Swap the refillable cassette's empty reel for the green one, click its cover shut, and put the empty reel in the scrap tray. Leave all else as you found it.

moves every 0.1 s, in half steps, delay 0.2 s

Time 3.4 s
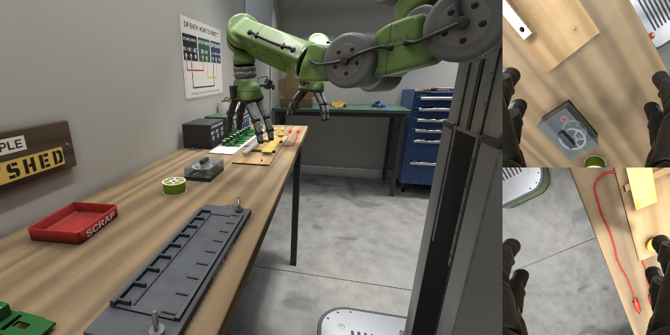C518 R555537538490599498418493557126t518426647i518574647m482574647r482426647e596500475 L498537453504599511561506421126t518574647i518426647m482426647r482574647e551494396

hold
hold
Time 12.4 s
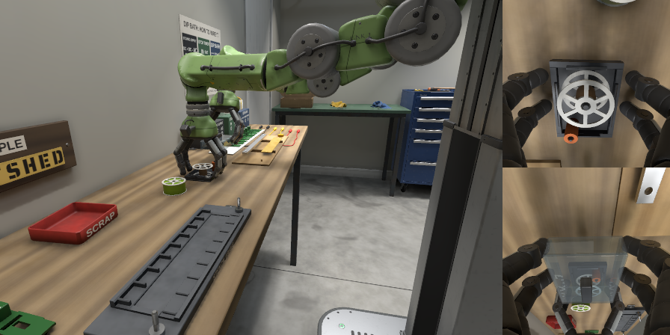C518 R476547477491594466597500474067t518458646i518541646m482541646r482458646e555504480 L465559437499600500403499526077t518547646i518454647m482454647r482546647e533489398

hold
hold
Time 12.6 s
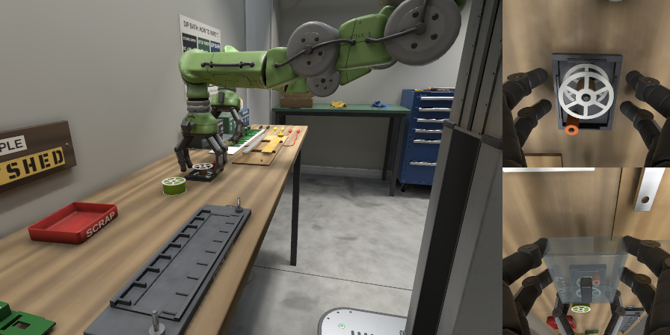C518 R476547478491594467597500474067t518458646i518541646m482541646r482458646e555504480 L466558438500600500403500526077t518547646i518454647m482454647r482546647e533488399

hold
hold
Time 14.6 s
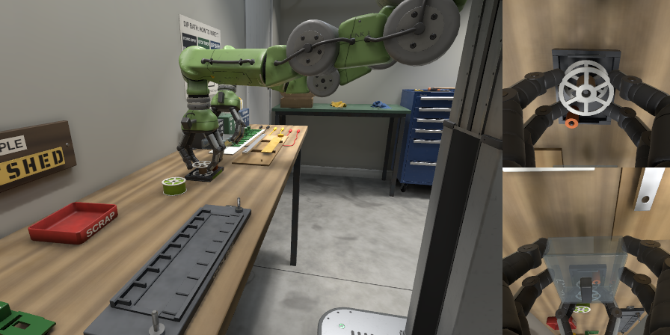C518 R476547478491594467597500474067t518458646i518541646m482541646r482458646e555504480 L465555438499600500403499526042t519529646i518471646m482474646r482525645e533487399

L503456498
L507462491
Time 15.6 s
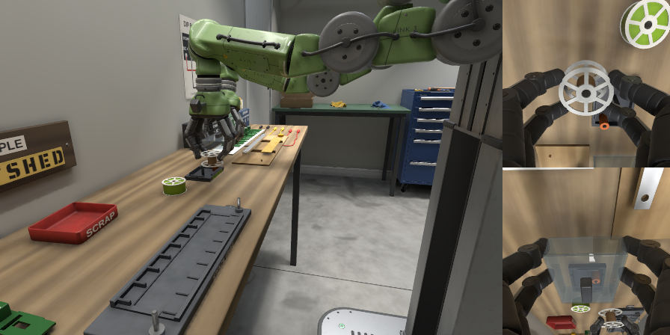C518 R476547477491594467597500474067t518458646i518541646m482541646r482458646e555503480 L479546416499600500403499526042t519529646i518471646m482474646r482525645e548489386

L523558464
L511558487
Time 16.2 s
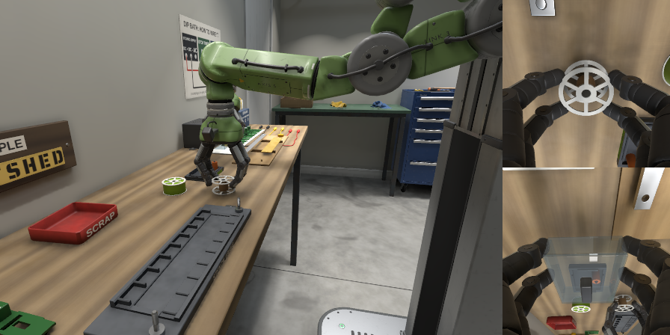C518 R476547477491594467597500474067t518458646i518541646m482541646r482458646e555503480 L483558409500600500403500526042t519529646i518471646m482474646r482525645e555496381

hold
L502500499
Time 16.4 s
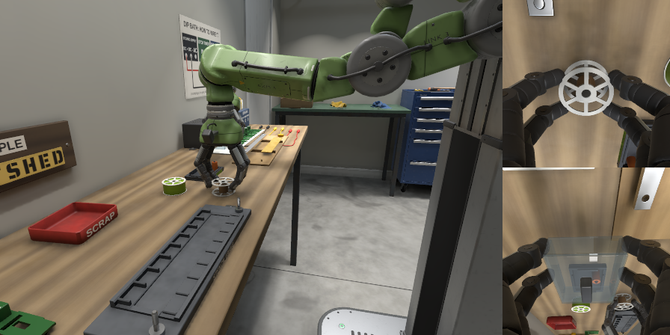C518 R476547477491594467597500474067t518458646i518541646m482541646r482458646e555503480 L483558409500600500403500526042t519529646i518471646m482474646r482525645e555496381

Lt500492498i500511497m500509498r500491498
L502502499t500499500i500501500m500501500r500499500
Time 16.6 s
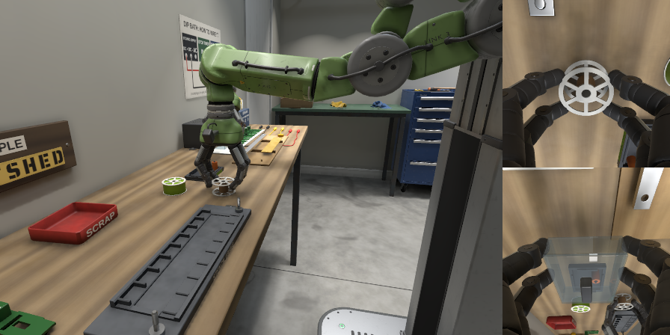C518 R476547477491594467597500474067t518458646i518541646m482541646r482458646e555503480 L483559409500600500403500526042t519529646i518471646m482474646r482525645e555496381

L502502499t500501500i500499500m500499500r500501500
Lt500502500i500499500m500499500r500501500
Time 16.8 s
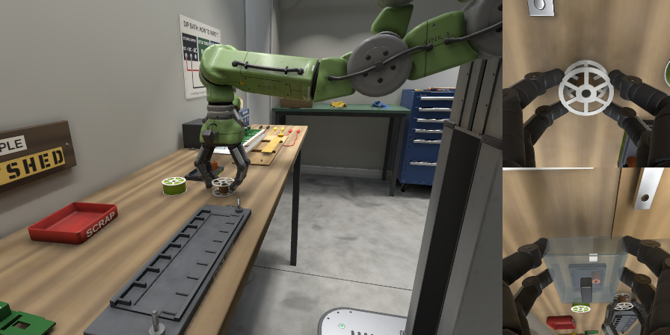C518 R476547477491594467597500474067t518458646i518541646m482541646r482458646e555503480 L483559409500600500403500526044t519530646i518470646m482473646r482526646e555497381

Lt500502500i500499500m500498500r500502500
L502498499t500502500i500498500m500498500r500503500
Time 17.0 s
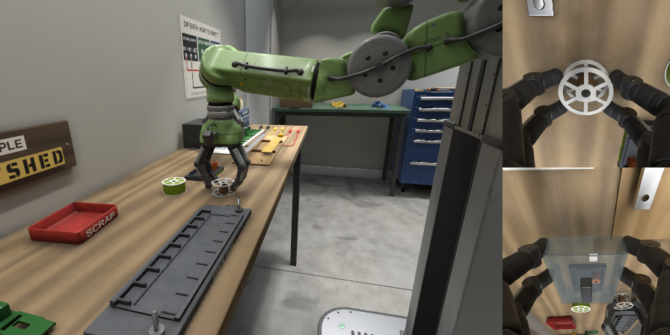C518 R476547477491594467597500474067t518458646i518541646m482541646r482458646e555503480 L483559409500600500403500526046t519531646i518469646m482472646r482527646e555497381

L502482499t500508500i500491500m500489500r500511500
L502460499t500513500i500486500m500484500r500516500
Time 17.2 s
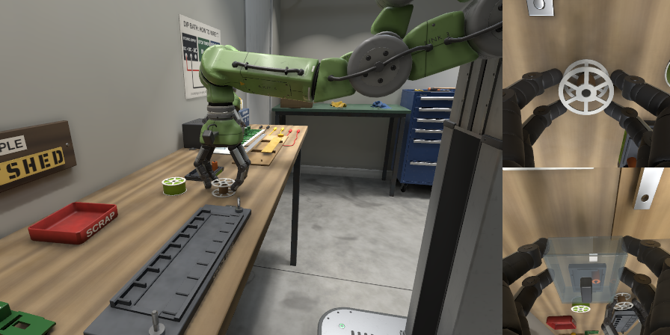C518 R476547477491594467597500474067t518458646i518541646m482541646r482458646e555503480 L483559409500600500403500526048t519532646i518468646m482471646r482528646e555497381

L487446501500498500500t500517500i500483500m500481500r500519500
L459444505500492500500t500511500i500489500
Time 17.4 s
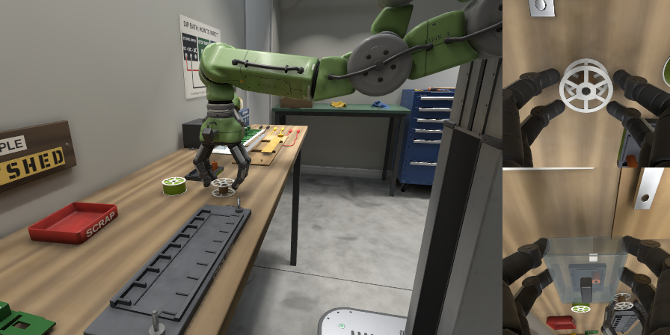C518 R476547477491594467597500474067t518458646i518541646m482541646r482458646e555503480 L482554409499600500403499526067t519542646i518458647m482460646r482540646e555495381

L431454508502488499500m500493500r500507500
L410472509502486499500
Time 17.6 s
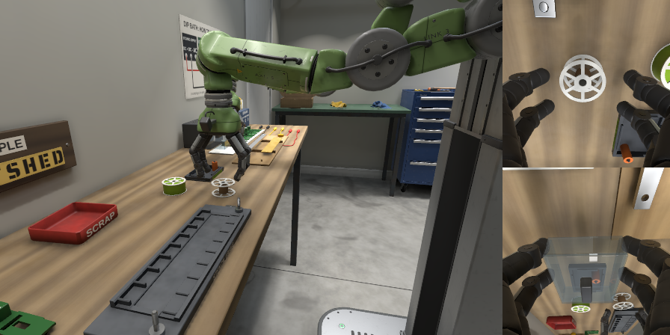C518 R476547477491594467597500474067t518458646i518541646m482541646r482458646e555503480 L479550410499600500403499524081t519549647i518452647m482453646r482547646e551493383

R500500500 L401492509500486500500
L401504509500484500500
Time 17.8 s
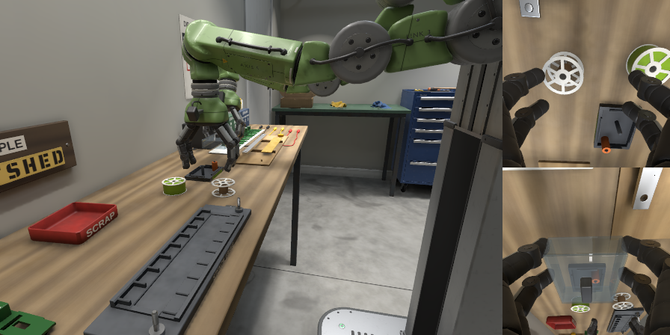C518 R476547477491594467597500474067t518458646i518541646m482541646r482458646e555503480 L470546411500600500402500519083t519550646i518450646m482451646r482549646e542490385

L423518508501486502500
L456532505
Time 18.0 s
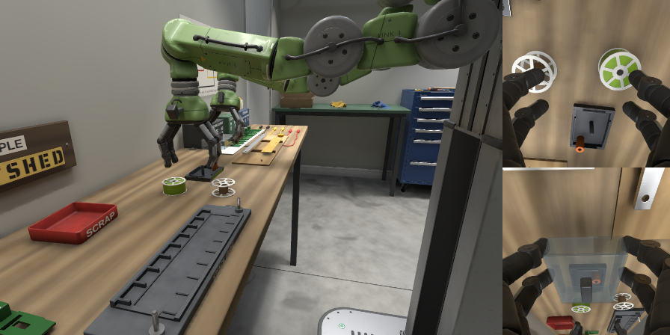C518 R476547478491594467597500474067t518458646i518541646m482541646r482458646e555503480 L459547412501600500401501513083t519550646i518450646m482451646r482549646e532488388

L487534501
hold
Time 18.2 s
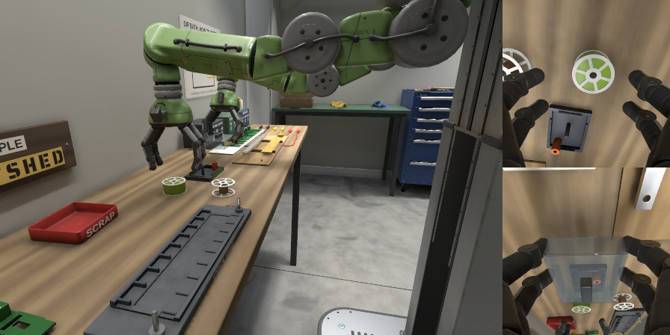C518 R476547478491594467597500474067t518458646i518541646m482541646r482458646e556504480 L453550412501600500401501510083t519550646i518450646m482451646r482549646e527487389

hold
L502500499
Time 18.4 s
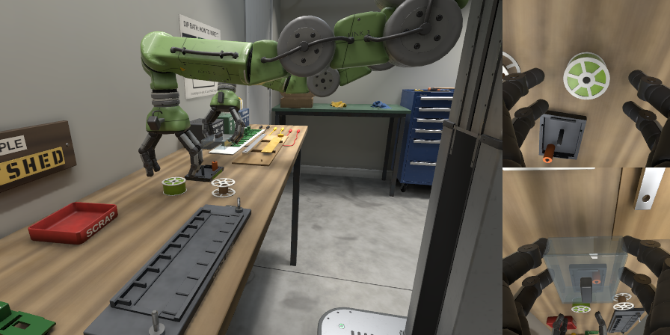C518 R476547477491594467597500474067t518458646i518541646m482541646r482458646e556504480 L453552412500600501400500510083t519550646i518450646m482451646r482549646e527488389

hold
hold
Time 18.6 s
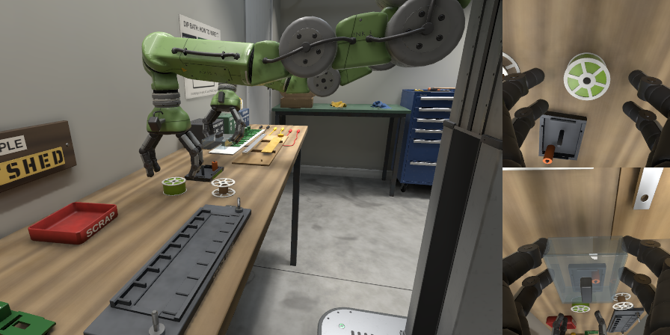C518 R476547477491594467597500474067t518458646i518541646m482541646r482458646e555503480 L453552412500600501401500510083t519550646i518450646m482451646r482549646e527489389

hold
L502512499t499496500i500503500m500503500r500496500
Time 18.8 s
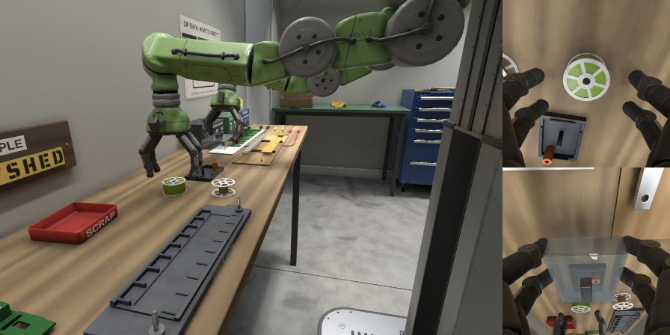C518 R476547478491594467597500474067t518458646i518541646m482541646r482458646e555503480 L453553412500600501401500510083t519550646i518450646m482451646r482549646e527489389

L502526499t499490500i500509500m500509500r500491500
L502530499498500501500t500487500i500512500m500513500r500487500
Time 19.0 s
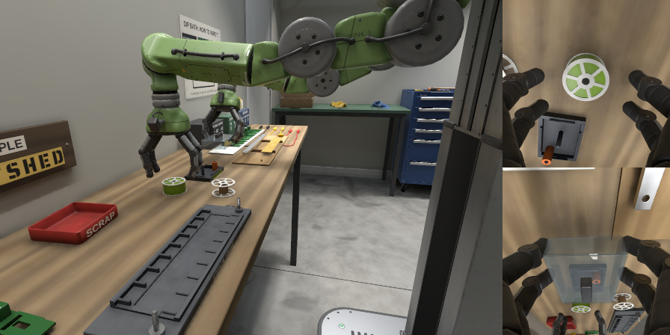C518 R476547477491594467597500474067t518458646i518541646m482541646r482458646e555503480 L453554412500600501401500510082t519549646i518451646m482451646r482549646e527489389

L502524499t500491500i500512500m500512500r500487500
L502514499t500492500i500512500m500512500r500488500
